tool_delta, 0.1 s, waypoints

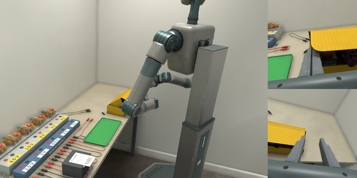R 96 664 1719, -74 50 45, 42 -18 89, 42. L -41 765 1536, -92 26 30, 30 -5 95, 2. Base. Camera 860, 3 38 93, 100 -7 0

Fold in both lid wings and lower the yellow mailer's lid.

R523463506510493490509 L500500500500500499498 B500500500
